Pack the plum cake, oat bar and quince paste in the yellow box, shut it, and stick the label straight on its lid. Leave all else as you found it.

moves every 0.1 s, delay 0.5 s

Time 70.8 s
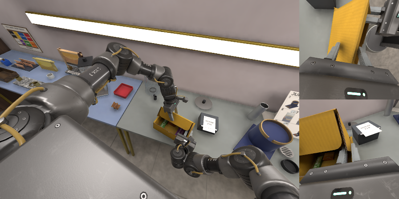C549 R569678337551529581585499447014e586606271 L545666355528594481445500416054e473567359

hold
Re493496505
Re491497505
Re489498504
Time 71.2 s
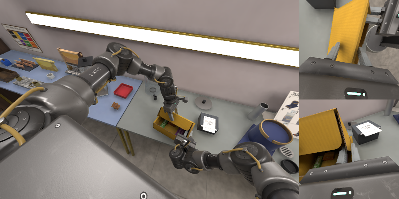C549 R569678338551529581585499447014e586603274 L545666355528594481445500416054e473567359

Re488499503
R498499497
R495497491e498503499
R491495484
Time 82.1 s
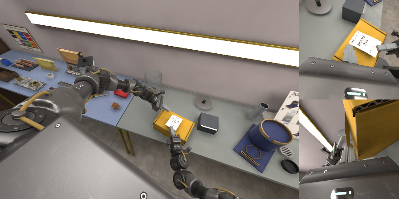C549 R541680346493506600496600494000e573634241 L539675374575565485480500402000e446590354

R500499500 L516516490501500500500
R500498500 L506517496
R499497500500500500513e503497503 L501514498
L499509500
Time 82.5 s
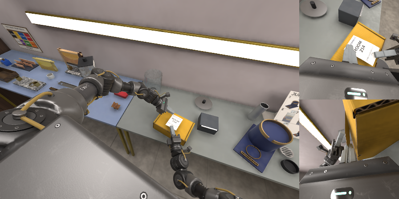C549 R541680346493506600496600494000e574634241 L552678365575564483479499402000e454593352

hold
hold
R501501500
R502500489
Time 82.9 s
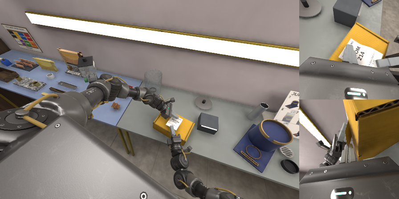C549 R541679346494506600496600494007e575634242 L555683364576563484479501402000e460598350

R505499476
R515497466
R525494463 L498508498
R527494469 L498503498
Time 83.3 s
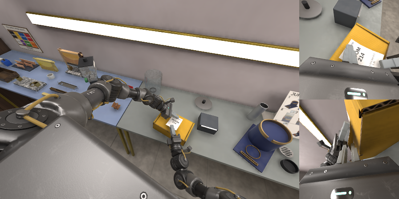C549 R541679346493506600496600494014e575634243 L555683365576563484479501402000e460598350

R523495478e529496487 L496497496
R512497490 L489495486
R503498497 L482496477
L484505478
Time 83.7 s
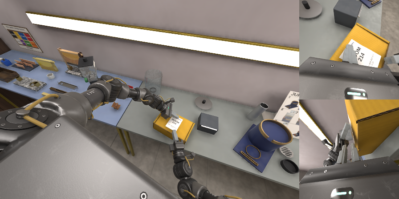C549 R547678333494506600496600494013e588635235 L555683365576563484479501402000e459598350

L492511488
L499510496
L499507499
L498501499
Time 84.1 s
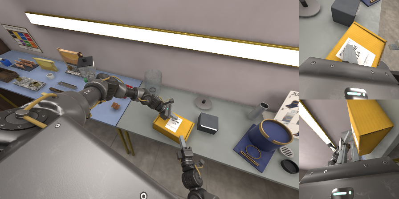C549 R552676326493506600496600494013e595634230 L550682358575564484479500402000e452597350

L496496497
L489494486
L483496475
L485505477
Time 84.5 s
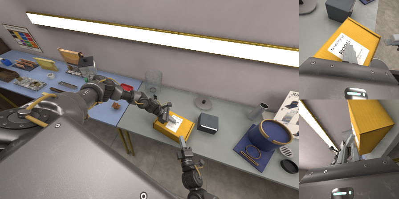C549 R552676327493506600496600494013e595634231 L549683356576563484479501402000e450598350

L493511488
R501501500 L499510497
hold
hold
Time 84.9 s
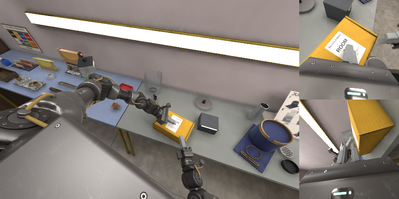C549 R552676326493506600496600494013e595634230 L545682350575564484479500402000e444597349

hold
hold
hold
hold
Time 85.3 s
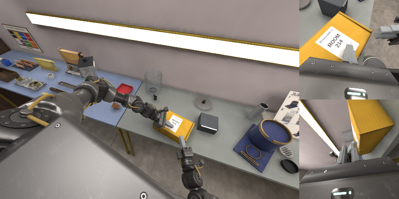C549 R552677327493506600496600494013e595634231 L544684347576563484479501402000e443599349

R501501502
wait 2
R500500501
hold
R500499500500500500540 L498504500500500502540
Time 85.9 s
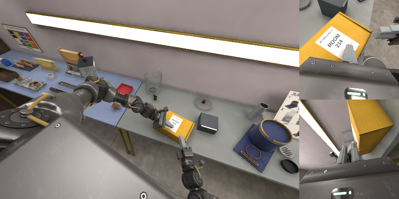C549 R553677327493506600496600494013e595634231 L544684347576563484479501402000e443599349

R501492494500500500540 L497494501500499502540e497491505
R501482488500500500540 L493481503499498501540
R501470480500500500540 L480470508500492499540
R501463474500500500540 L464467510500486498540
R500467476501500500540 L453469512500483497540
R500476483501500500540e512498484 L451471514500482496540
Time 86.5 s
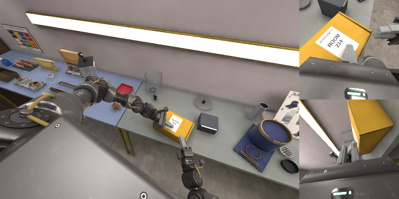C549 R552676327493506600496600494013e597634230 L543684347576564484479501402000e442598350

R500488492501500500534e506500488 L451472516500481496540
Re502501495 L453474515500482496535
R501500500 L461479513500485497500
L472484509500489498500
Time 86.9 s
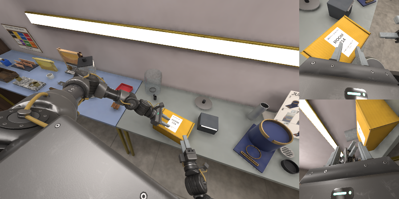C549 R553663318494506600496600493069e606630225 L532672350578563495494500400053e424590349

L485492504500494499500
L495497502
hold
hold
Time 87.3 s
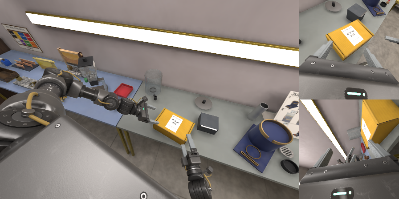C549 R553659314494506600496600494110e608631222 L512660356579559516520500402109e404582342

hold
hold
hold
R499499499
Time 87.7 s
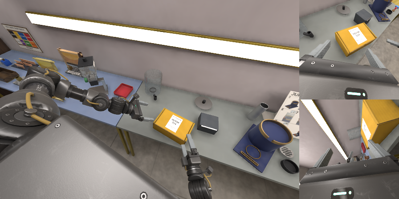C549 R553659314494505600496600494110e608631222 L507657358579558522527500404110e400580340

hold
hold
R500500499
hold
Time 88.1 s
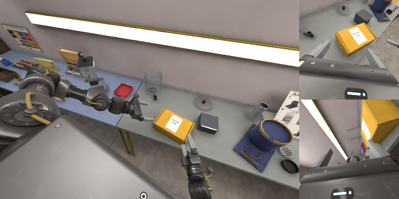C549 R553659314494505600496600494110e608631222 L507657358579558522527500404110e400581340

hold
hold
hold
hold
hold
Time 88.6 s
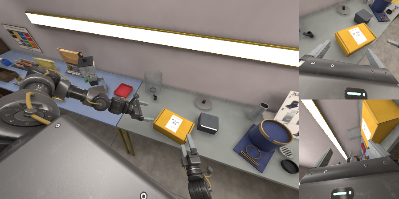C549 R553659314493505600496600494110e608631222 L507657358579558522527500404110e400581340

hold
hold
hold
hold
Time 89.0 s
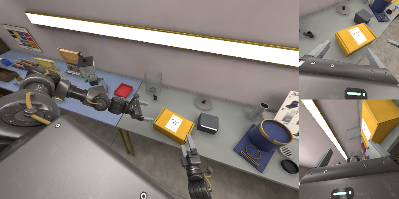C549 R553659314494505600496600494110e608631222 L507657358579558522527500404110e400581340

hold
hold
hold
hold
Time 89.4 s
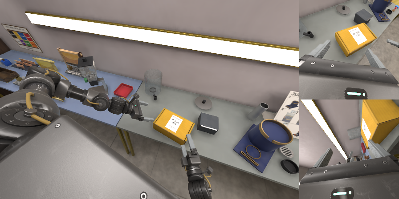C549 R553659314494505600496600494110e608631222 L507657358579558522527500404110e400581340

done
